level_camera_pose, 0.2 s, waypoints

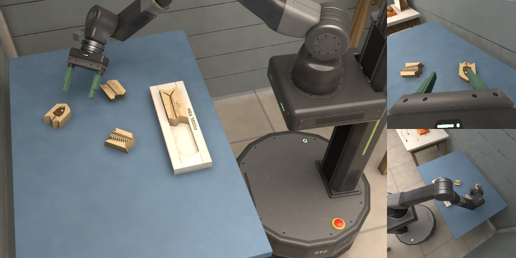R -335 1026 998, -28 55 -78, -94 0 33, 76. Base. Camera 1112, 0 77 64, 100 -1 0
R416757499472555422406500533076 B500500500

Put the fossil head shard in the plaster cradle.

R407759501465555424409500542076
